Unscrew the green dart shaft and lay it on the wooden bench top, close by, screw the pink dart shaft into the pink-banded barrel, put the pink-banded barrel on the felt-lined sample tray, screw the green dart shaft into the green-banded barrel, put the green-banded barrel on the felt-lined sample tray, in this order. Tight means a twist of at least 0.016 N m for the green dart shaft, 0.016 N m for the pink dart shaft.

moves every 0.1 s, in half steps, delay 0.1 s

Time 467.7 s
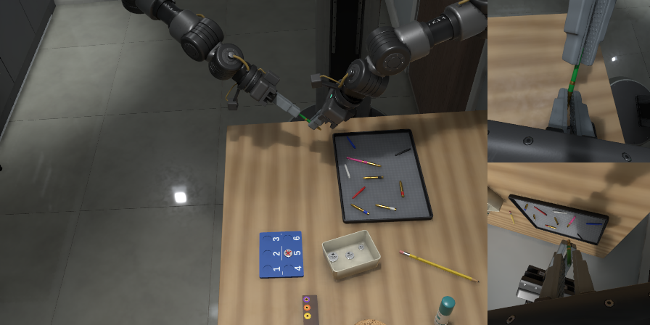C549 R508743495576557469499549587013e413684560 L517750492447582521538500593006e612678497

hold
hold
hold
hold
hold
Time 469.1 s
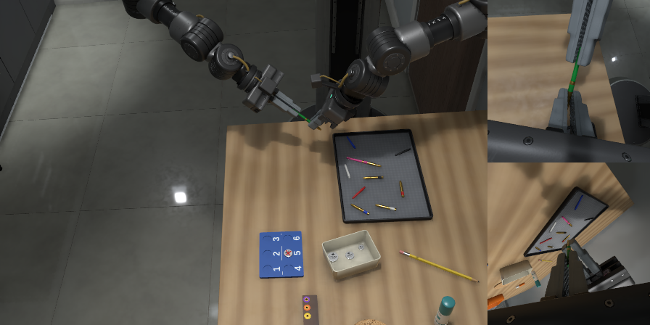C549 R508743495576557470559459570004e413689561 L517750492447582521537500593006e612678497

R500498500588566465500
R500498500587564467500
R500498500587566467500
R500500500586566466500e500512503
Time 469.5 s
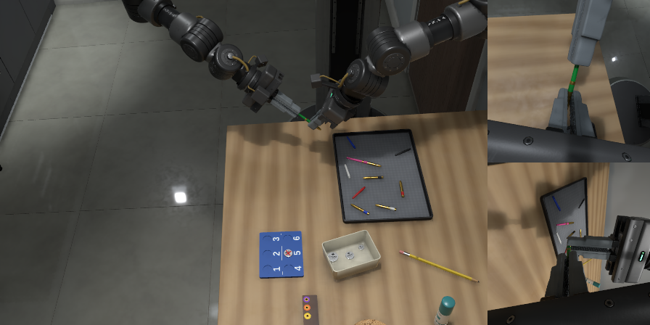C549 R508742495576558470560420498004e413693562 L517750492447582521537500593006e612678497

R500500500587566464500
R500500500586564466500
R500500500587566467500
R500500500587566467500
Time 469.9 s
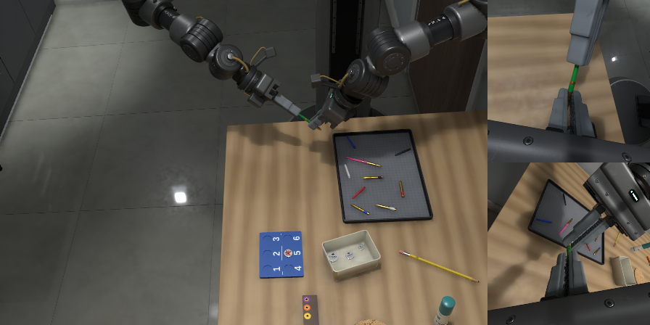C549 R508743495576557470521433428004e413696562 L517750492447582521537500593006e612678497

R500500500586564466500
R500500500588566465500e503510500
R499500501588566465500
R500498500588566465500
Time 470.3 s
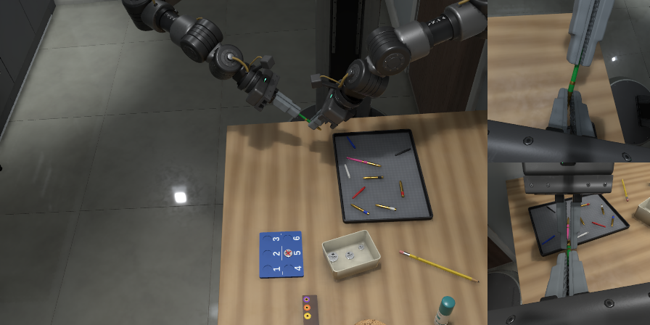C549 R509743495576557470469491405004e414699563 L517750492447582521538500593006e612678497

R500500500586566466500
R500498500586564466500
R500500500588566465500
R500500500587566467500e503508500
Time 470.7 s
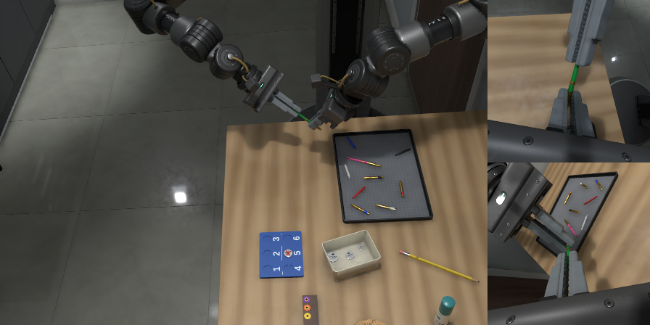C549 R509743495576557469437554445004e415703563 L517750492447582521538500593006e612678497

R500500500588566465500
R500498500578560467510
R500500500550538479509
hold
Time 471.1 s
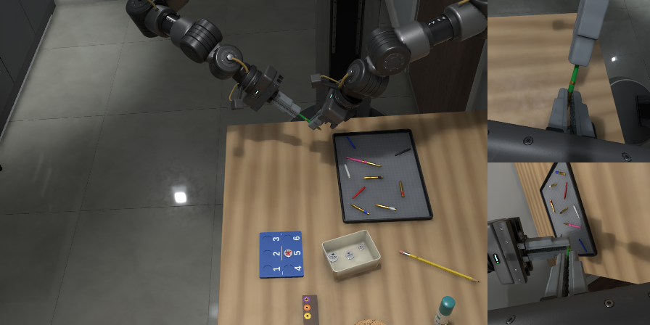C549 R508743495576557470446582518004e416706563 L517750492447582521538500593006e612678497

hold
R501498501500500500500
hold
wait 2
R500500500 L508506497
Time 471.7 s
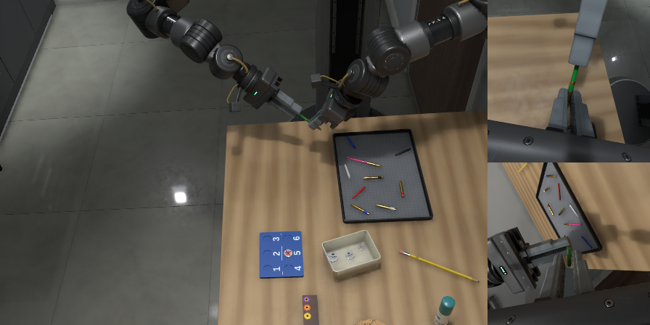C549 R508742495576557470450582529013e416707563 L517750492447582521538500593006e612678497

L518512495
L532522489
L546528486498500496500
L561530489494500486500
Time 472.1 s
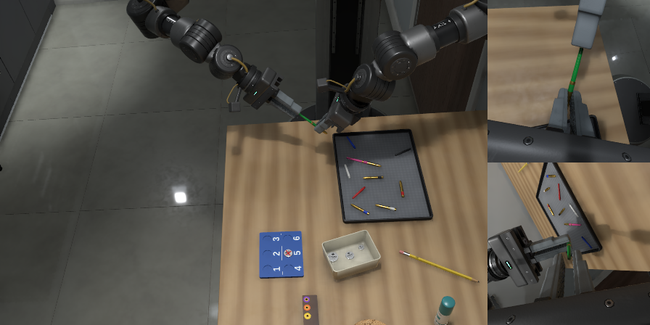C549 R508743495576557470450582529013e416707563 L522753490447582521538500593006e615679497

L571526496491500478500
L576522501488502472500
L579520504488502469500
L582520507488502469500
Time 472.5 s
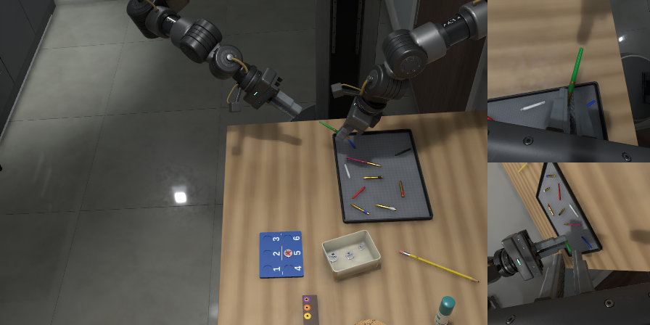C549 R508743495576557470450582529013e416707563 L537759489461591515538501592006e620676497

L584522508488502469500
L579524510488502469500
L572526511487500468500
L562532510488500469500
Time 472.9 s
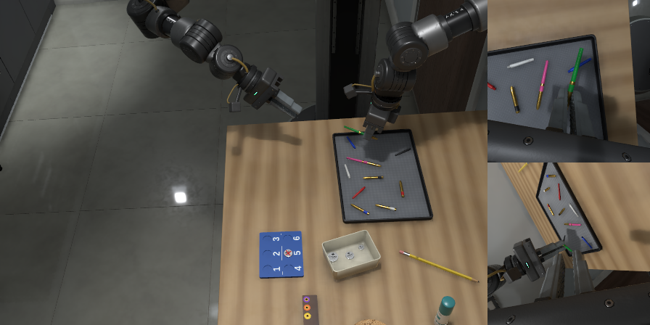C549 R509743495576557470450582529013e416707563 L554764491482598507539501592006e622672498

L550538509489502471500
L531540505493502482500
L517538502496500490500e479514499
L507530501
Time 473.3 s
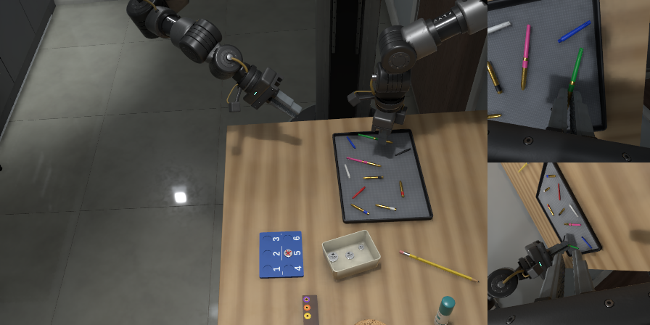C549 R508743495576557470450582529013e416707563 L563772492499600500540500592006e617672497

L501520501
L499514501
L499508501500500500510
L500504500500500500507
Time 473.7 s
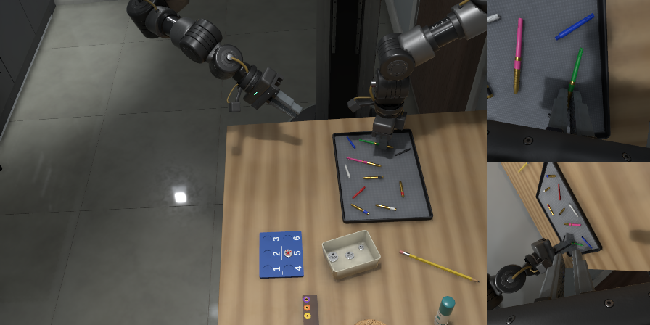C549 R508743495576557470450582529013e416707563 L564776492500600500540500592006e616675497

hold
hold
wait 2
R496496502500500500520 L499488501
R490492504500500500540 L499472501
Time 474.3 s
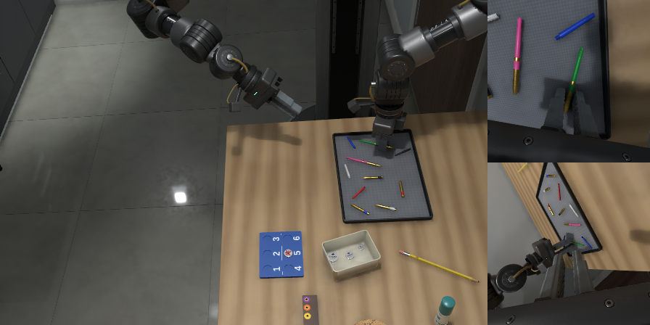C549 R508743495576557470450582529013e416707563 L564776492500600500540500592013e616675497

R483486509500500500540 L499448504
R478482509500500500540 L499430513500500500532
R475480509500500500540 L495414528
R476482510500500500540 L492404540500500500540
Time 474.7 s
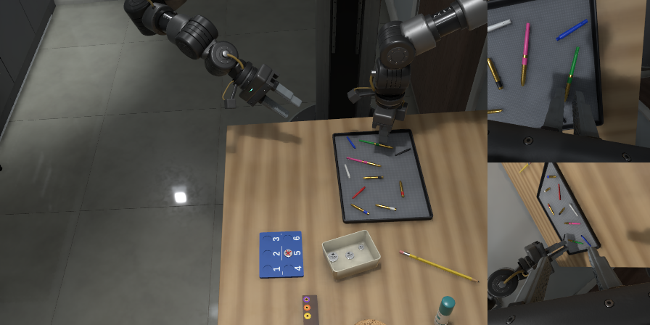C549 R505740496576557470450582529060e413705566 L563766494500600500540500592015e617669498

R482486510500500500536 L491412544500500500540
R486490506 L492426540501500499540
L495448528501502499540
L496468516501500499537
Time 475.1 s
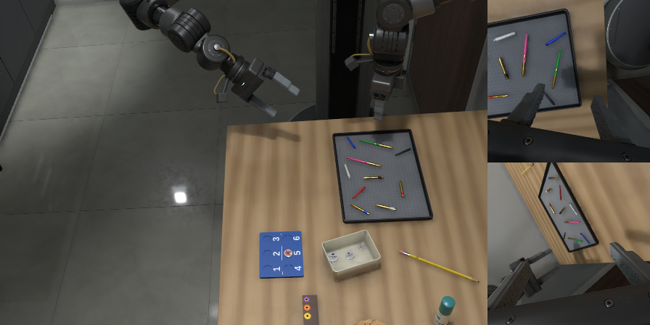C549 R501737498576557470450582529110e411703568 L562748502500600499540501592072e618656500

L497484509
R500500500
hold
hold
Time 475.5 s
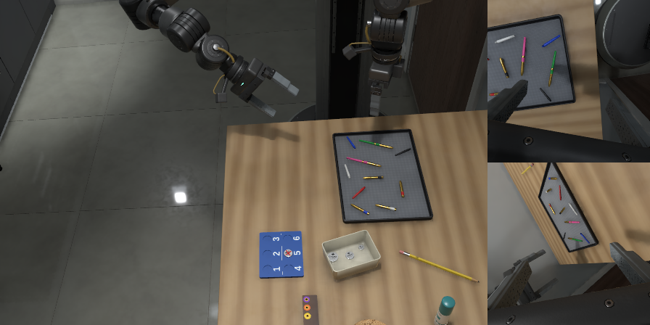C549 R501737498576557470450582529110e411703569 L561744504500600500540500592109e617653501

hold
hold
hold
hold
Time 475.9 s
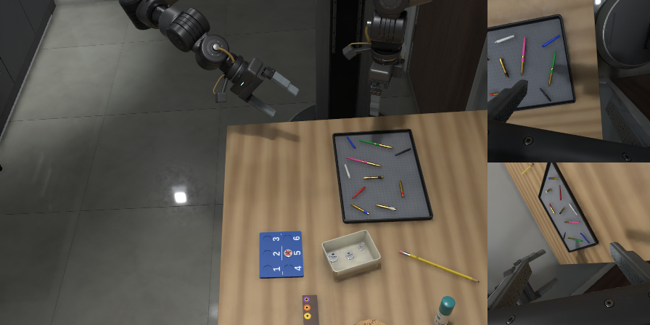C549 R501737498576557470450582529110e411703569 L561744504500600500540500592109e617653501

hold
hold
hold
hold
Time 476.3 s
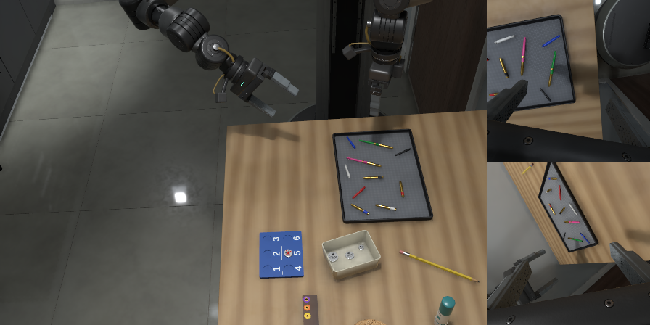C549 R501737498576557470450582529110e411703569 L561744504500600500540500592109e617653501

done
